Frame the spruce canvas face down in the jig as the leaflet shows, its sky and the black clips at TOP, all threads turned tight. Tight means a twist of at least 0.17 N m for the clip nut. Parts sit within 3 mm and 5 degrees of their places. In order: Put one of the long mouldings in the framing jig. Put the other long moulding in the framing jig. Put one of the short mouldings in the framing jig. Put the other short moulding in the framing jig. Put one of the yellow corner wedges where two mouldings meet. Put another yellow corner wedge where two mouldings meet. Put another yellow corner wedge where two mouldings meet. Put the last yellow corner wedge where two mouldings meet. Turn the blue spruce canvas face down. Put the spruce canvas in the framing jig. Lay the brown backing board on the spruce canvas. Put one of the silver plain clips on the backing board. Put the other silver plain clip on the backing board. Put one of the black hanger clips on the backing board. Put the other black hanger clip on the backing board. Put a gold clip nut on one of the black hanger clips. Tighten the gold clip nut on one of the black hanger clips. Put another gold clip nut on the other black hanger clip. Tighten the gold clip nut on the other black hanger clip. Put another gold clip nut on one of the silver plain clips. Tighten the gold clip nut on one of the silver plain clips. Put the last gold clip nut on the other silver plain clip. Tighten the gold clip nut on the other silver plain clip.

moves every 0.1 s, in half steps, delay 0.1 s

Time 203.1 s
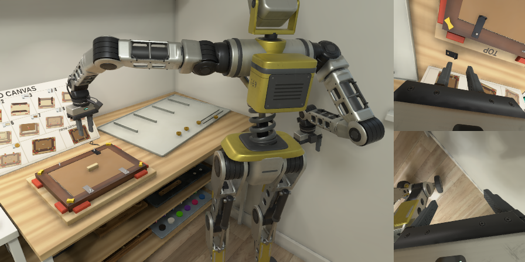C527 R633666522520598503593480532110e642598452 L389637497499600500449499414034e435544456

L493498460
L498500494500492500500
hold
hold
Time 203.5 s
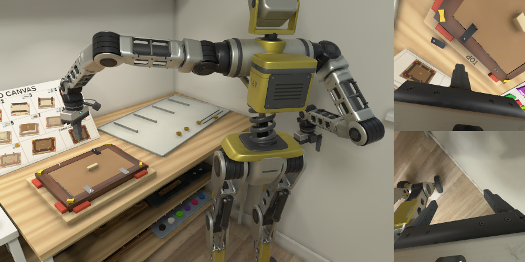C527 R633666522520598503593480532110e642598452 L387636487497600498481498402000e437541453

L500500500500500500540
L500500500500500500540
L500500500500500500540
L500500500500500500518
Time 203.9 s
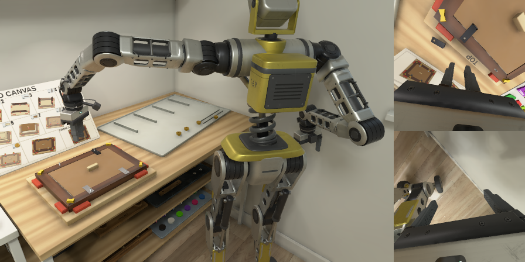C527 R633666522520598503593480532110e642598452 L386636487497600498482498402039e437541453

hold
hold
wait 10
L502490504500502500500
L507484512500504500500
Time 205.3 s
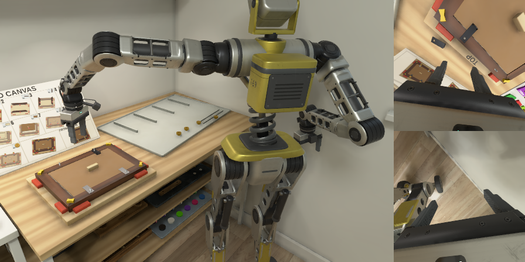C527 R633666522520598503593480532110e642598452 L387636487497600498481498402057e437541453

L516490533500510498500
L528506554502518496500
L535530566502522496500
L535550564502522498500
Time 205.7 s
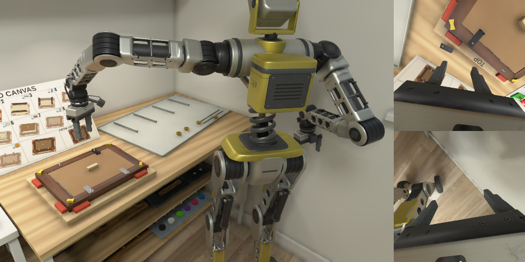C527 R633666522520598503593480532110e642598452 L391635495499600499472499404057e436541454

L525558546502516498500
L514556525500510498500
L505542512
L502526504
